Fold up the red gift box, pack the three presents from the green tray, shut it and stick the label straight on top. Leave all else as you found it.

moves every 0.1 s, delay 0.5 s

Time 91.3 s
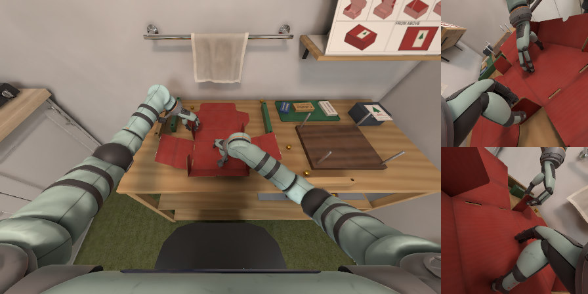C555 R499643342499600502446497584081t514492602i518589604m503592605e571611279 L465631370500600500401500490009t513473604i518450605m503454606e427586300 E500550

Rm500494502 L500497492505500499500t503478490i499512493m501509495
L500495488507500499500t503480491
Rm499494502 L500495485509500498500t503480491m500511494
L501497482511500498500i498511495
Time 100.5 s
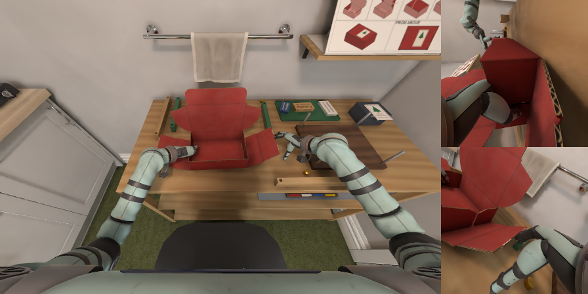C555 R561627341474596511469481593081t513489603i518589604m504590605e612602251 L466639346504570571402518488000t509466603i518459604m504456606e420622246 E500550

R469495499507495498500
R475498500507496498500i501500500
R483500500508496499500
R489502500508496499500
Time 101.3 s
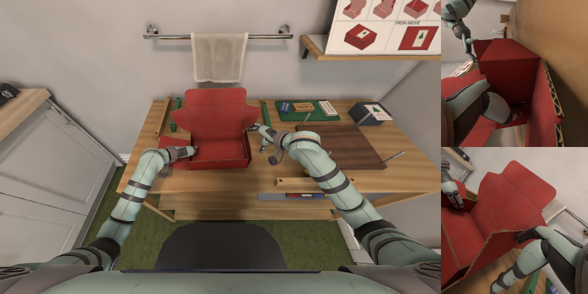C555 R533615341477593529456463582081t513489603i517588604m504590605e600609259 L466639346504570571402518488000t509466603i518459604m504456606e420622246 E500550

R488517498504497499500
R489516497503498500500i502498501
R493509498i502495502
Ri502492503
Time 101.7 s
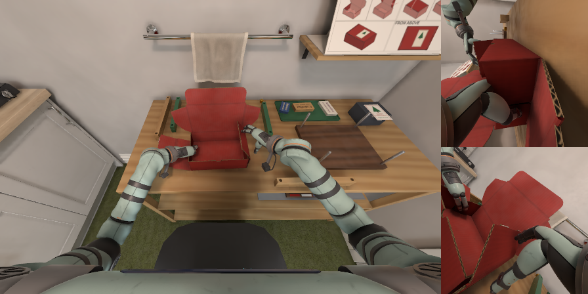C555 R528618342475589539451454574081t513490603i517589604m504590605e597612257 L466639346504570571402518488000t509466603i518459604m504456606e420622246 E500550

Ri501490503
Rt502500500i501489503
Ri501489503
Ri500489503
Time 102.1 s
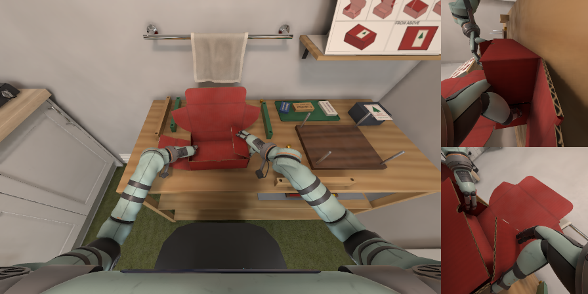C555 R523625341474586544449449570081t511489603i518593602m504590605e594615253 L466639346504570572402518488000t509466603i518459604m504456606e420622246 E500550

R499501501499498498500t502508502i499488503m500496500
R498504502497492495500t501510502i499492501m500495500 L499506501504500501500
R496507503495487493500i500495500 L499505501
R496508506494485492500t501502501m500496500e518476532 L500503501505499501500
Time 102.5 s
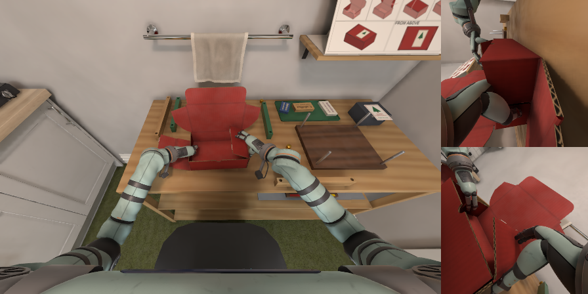C555 R523625341474586544449449569081t511489603i518588604m504590605e594615253 L466639346504570572402518488000t509466603i518459604m504456606e420622246 E500550

R497508507494485492500i500496500m500496500 L500502501
R497509507495485492500i501495500m500495500 L500502501504499501500
R497509506496485492500t500499500i501495500m500495500 L499501501
R498509505497484492500t500501500i500499500m500499500
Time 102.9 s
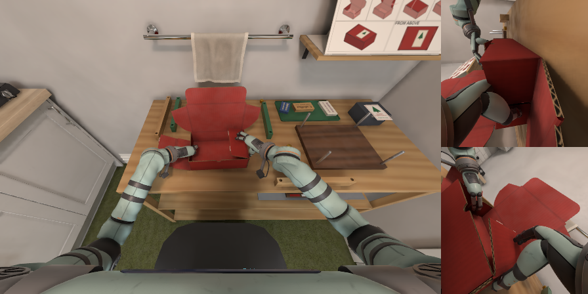C555 R523627341475589538439455565075t512495604i517581606m504585605e599610259 L466639346504569572402518488000t509466603i518459604m504456606e420622246 E500550

R499509505498484492500t500507501i500496500m500499500 L499502501
R500509504499484493500t500508501m500498500 L500502501503500500500
R500508503500483494500i500495501
R501508502500483494500t500504500m500497500
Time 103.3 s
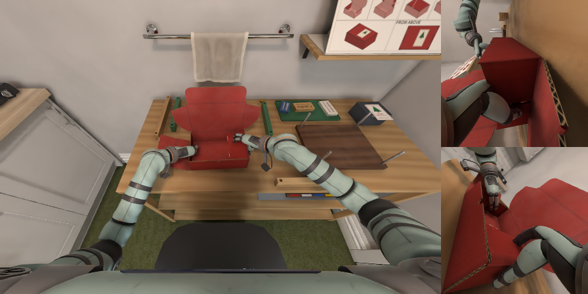C555 R522630343478594528423466553073t513495605i517578605m504582605e603602269 L467639346502568573402517487000t509467603i518459604m504456606e421622245 E500550

R501507501500484495500t500503500i500495500m500497500
R501506501501485495500i500496500m500498500
R501505502502486495500i500496500m500498500
R502505501502491495500t500502500i500496500m500498500
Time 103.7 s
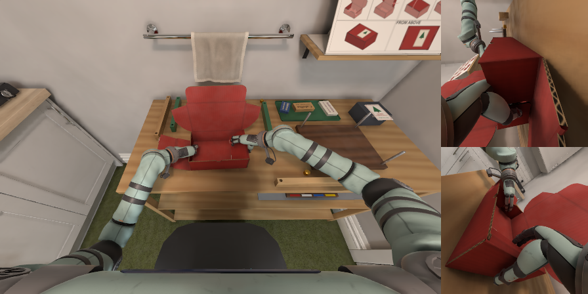C555 R522634345482596521409476533065t513501606i517576605m504580605e604593279 L467638346502567574403518487000t509467603i518459604m504456606e422622244 E500550

R502504501502495495500
R502504501502498495500i500496500m500498500
R502503500501500496500t500502500
R502502500i500497500m500498500
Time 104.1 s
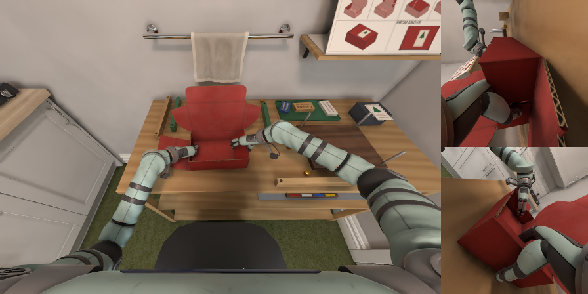C555 R522638346485597519402483509059t513504606i517573605m504577605e601590285 L467638346502567574403518487000t509467603i518459604m504456606e422622244 E500550

R502502500501500499500i500497500
Rt500502499i500497500
R501501500500500499500i500496500m500499500
Rt500503500i500495500m500498500
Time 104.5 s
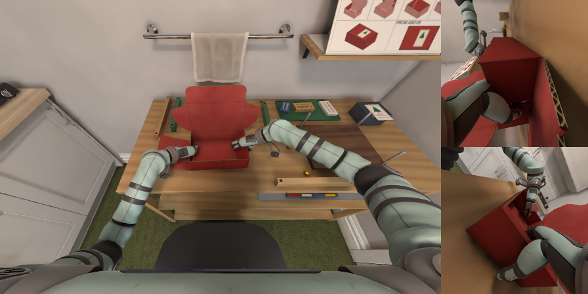C555 R523640346490597521401490502055t513506606i517571605m504575605e600589287 L467638346502567574403518487000t509467603i518459604m504456606e422622244 E500550

R501500499t500506500i500493500m500495500
Rt500508499i500492499m500494499
R502499500t500508499i500492499m500494500
R502499500t500510498i500489498m500493499
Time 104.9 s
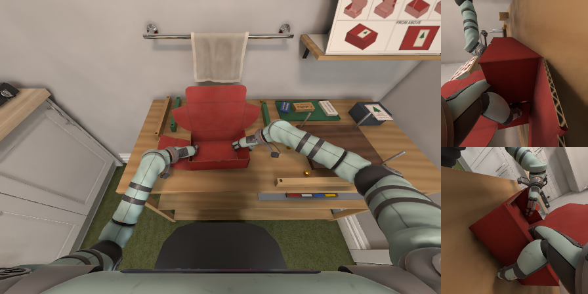C555 R524641346492597521400491502051t513508605i517569605m504574605e600589287 L467638346502567574403518487000t509467603i518459604m504456606e422622244 E500550

Rt501510498i500488498m500493499
R502499499500500501500t501510498i500488498m500493499
R502499500500500502500t501509498i500489498m500493499
Rt500509498i500490498m500494500
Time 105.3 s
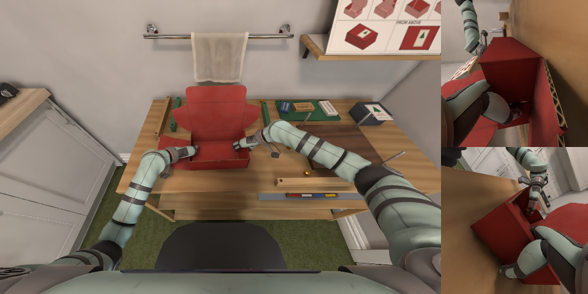C555 R525641346492597521400491502040t513514605i517565605m504569605e600589286 L467638346502567574403518487000t509467603i518459604m504456606e422622244 E500550

R501498499t500509498i500490498m500494500
R501498499500500501500t500510497i500491498m500495499
R500499500500500502500t501512497i500491498m500494499
Rt501513496i499490497m500495499
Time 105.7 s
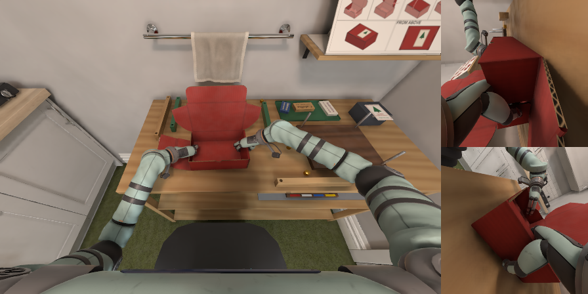C555 R526641346491597521400490502021t514524603i517555604m504561604e600589286 L467638346503567574403518487000t509467603i518459604m504456606e422622244 E500550

Rt501514495i499490496m500495499
R499498499t501516494i499490497m500495500
Rt502517493i500489496m500496499
Rt502518492i500488495m500496499
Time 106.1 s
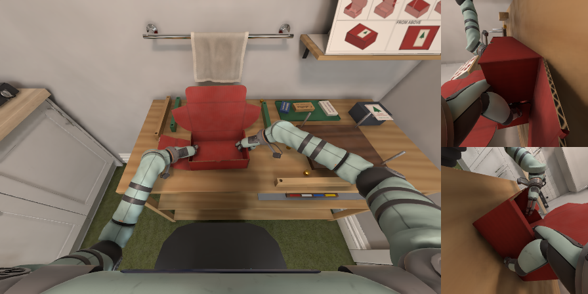C555 R526641347489597521401488502010t514529602i518548604m504553603e601590285 L467638346503567574403518487000t509467603i518459604m504456606e422622244 E500550

Rt503520491i499486494m500495498
Rt503521491i499485494m500494498
R499499499500500499500t503522490
Rt504524489i502483493m500493498
Rt504525488i500482492
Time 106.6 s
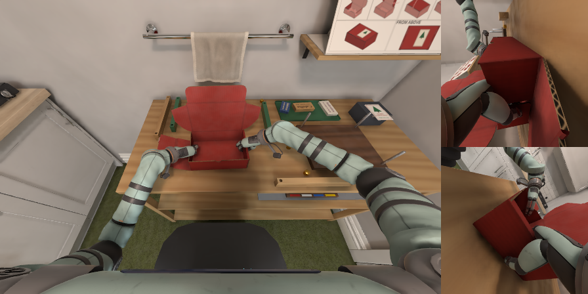C555 R526641346489597521401488502005t513530603i518546604m504549603e601590285 L467638346502567574403518487000t509467603i518459604m504456606e421622244 E500550

R500499499500500501500t504526487m501492497
R501499500500500502500t504527486i500481490
R501499500500500502500 Lt507467481i498520488m500515491
R501499499500500502500t505529485i500479489m500491495
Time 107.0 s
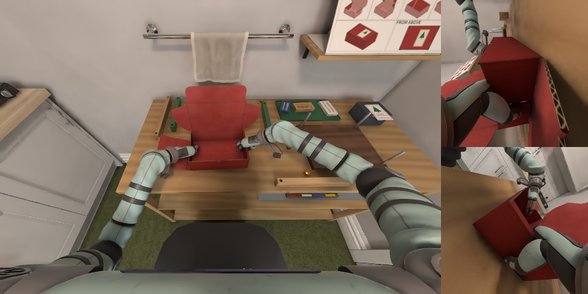C555 R526641347490597521401489502004t513530603i517546605m503548603e601589285 L467638346502567574403518487000t509467603i518459604m504456606e422622244 E500550

R501499499500500502500
Rt505530484m500490495
Rt505531483i499478488
hold
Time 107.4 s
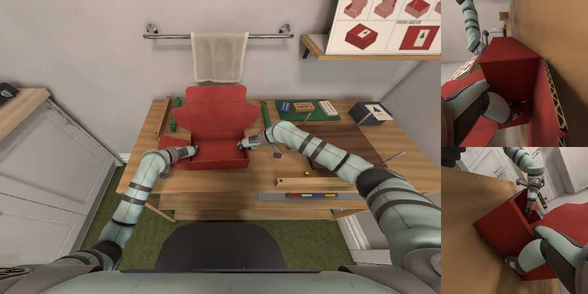C555 R526641347488597521401487502004t513531603i517546605m504548604e601590285 L467638346502567574403518487000t509467603i518459604m504456606e422622244 E500550

hold
R498498499506501503500t504529485i499479489 L499501501499500501500t507469482i498518489
R497498498511502506500t504525488i499481491m500491496 L499500501497501501500t506473485i498516491m500513492
R497498498511502507500t503523489i499484492m500493496 L499499501498501500500t506475488i499514493m500512493
R498499498509502507500t503522491i499486494m499494497 Lt506477490i499512494m500511494
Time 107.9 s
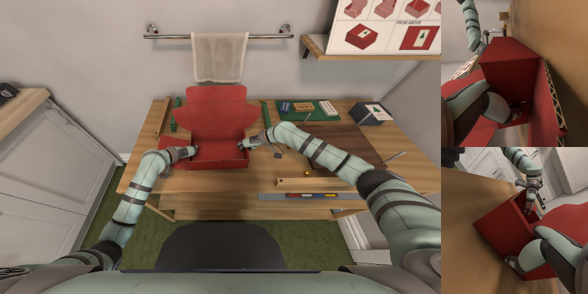C555 R526641346486597521401485502004t513531603i517546605m504548604e601590284 L467638346503567574403518487000t509467603i518459604m504456606e422622244 E500550

R498502498506501505500t503522491i499488494m499495497 Lt506479490
R498506498t503521491i499490495m500496498 Lt506479491i500511494
R498508498502499502500t502521492i498492496 Lt506480491m501510494
R499510499m500498499 Li501511495
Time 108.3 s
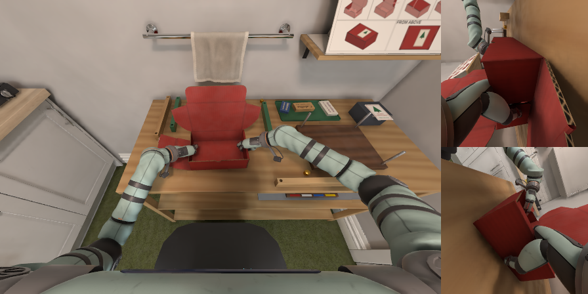C555 R526641346482594530402480503004t513529604i517544605m504547604e602592281 L466638346503570571402517487000t509467603i518459604m504456606e421622245 E500550

R499511499t502521492i499490495m500497499 Lt506481492i501510496m501510495
R499511499
R500511499 Li498509496
Li502511495
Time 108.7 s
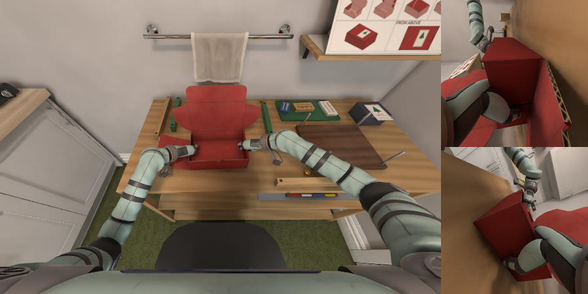C555 R525641347479591535403476504005t513527604i517543604m504546604e603595278 L466638346503570571402518487000t508467603i515459604m503456606e421622246 E500550

Rt503520493i498491496 Lt505481492
Li500510495
Li495507496
hold
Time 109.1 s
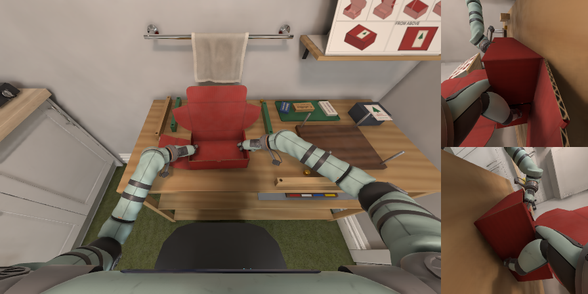C555 R526641347480591536403477504005t512526604i518542604m504546604e603595279 L467638347503570572402518487000t508467603i514459604m505456607e421622247 E500550

R500511499
R499512499
R499514499
hold
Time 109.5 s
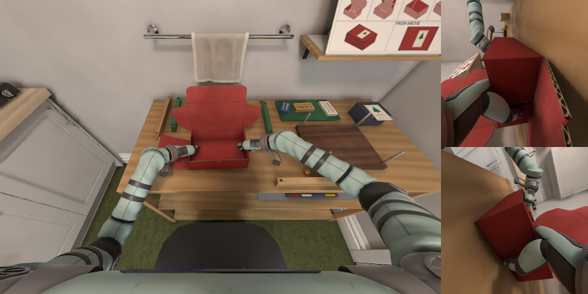C555 R526641347480591536403477504005t512526604i517542604m504546604e603595278 L467638347503570572402518487000t509467603i521460604m505456607e421622247 E500550

Lt506482493i499509496
hold
hold
R500508500499497501500t505529487i499485492m500495497 L500499502501500500500t503490497i501505498m499505497
R500504500497497498500t506535482i499481489m500492496 L499497502t500499500i501500500m500500501
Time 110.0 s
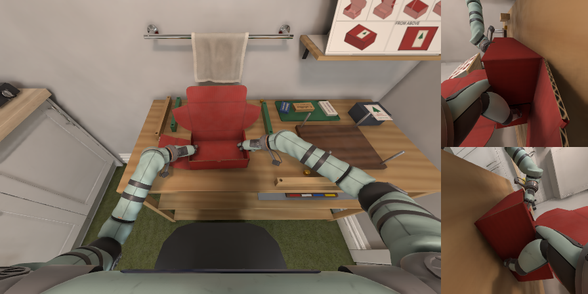C555 R525641347480591536403476504005t511526604i517542604m504546604e603595279 L466638347503570572402518487000t508467603i517458604m505456607e421622247 E500550

R500502500495497496500t507536481i499479488m500491495 L498496502500501500500t500501500i501499500m500499500
R500501500492497496500i498478487 L499495502498501500500t500501500i500498500m501498500
R500501500493498497500m501490495 L500495501496501500500t500501499i500498500m501498499
R500502500495499499500t506534482i498476486 L500494500495501499500t500502499i500497500m501497499
L500491500492501499500t502509500i500490501m500491499
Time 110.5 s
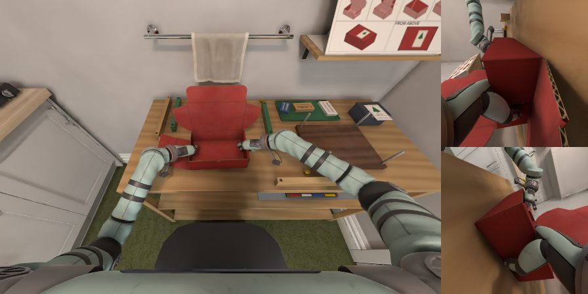C555 R526641347480592533403478504005t511527604i517542604m504546604e603595280 L466638347503570572402518487000t508468604i515458604m505456607e421622247 E500550

R500502499499499500500 L500488501488502499500t503514501i501484501m499486499
L500484501485503498500t503518501i501481501m499486500
L500479501483503498500t503519500i501479500m499483499e489485530
L499475502483503498500t502519500i501480500m498482500e489482533
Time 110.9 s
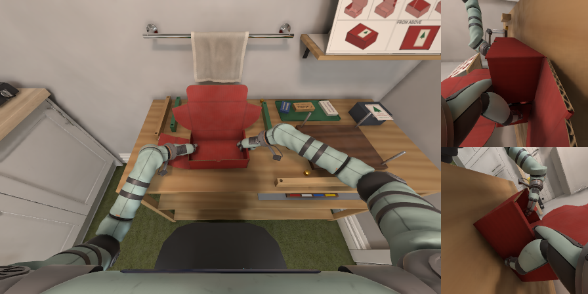C555 R526641346486596524401485503003t511529603i517544605m503546604e602591283 L466637347504572569402517488002t508470604i516457604m506454607e419621248 E500550

L499473501484502498500t501520500i500480500m498480499e488480531
L497476497487496498500t501518499i500484500m499479500e489485518
L494481493489489498500i500490499e491492505
L493485490490486499500i500493499
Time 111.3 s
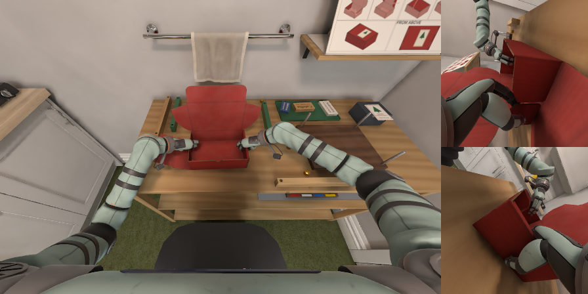C555 R526641346486597522401485503003t511529604i518544605m503546604e601591284 L466631347508584553402518488032t511484604i517440605m505440606e414615259 E500550

L493486490490486499500
L493487491491486498500
L492488492491486497500
L489493493492485496500
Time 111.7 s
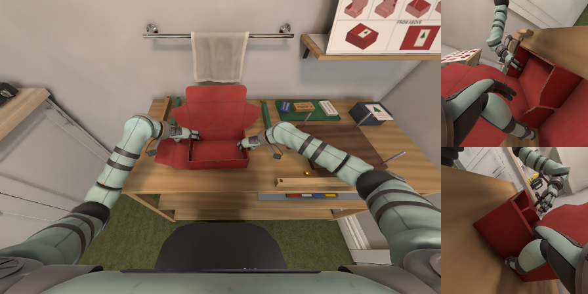C555 R526641346486597522401485503003t512529604i518544605m503546604e601591284 L465621345510593534403517481079t513507604i517416606m504416606e409609267 E500550

L485498494494485495500
L482502495495485495500e496506484
L482503496496485495500
L482504496496484494500
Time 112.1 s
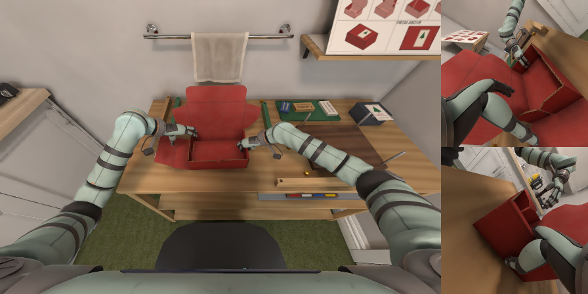C555 R526641346486597522401485503003t511529604i518544605m503546604e601591284 L462616342506597523409515461081t513510603i518411604m504411606e406607267 E500550

L481504496495484494500
L481504495495485494500
Rt505533482i498475485 L482504495496485494500
L482504496496485495500e502507484
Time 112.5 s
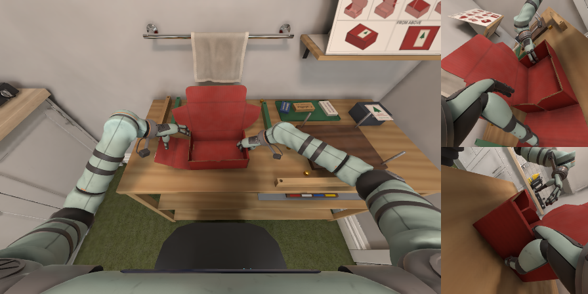C555 R526641346486597522401485503003t511529604i518544605m503546604e601591284 L456615339509598515422517440081t513510603i518411604m504411606e402608262 E500550

L482504496496485495500
L482504495496484494500
L481504495495484494500
L480505496496485495500
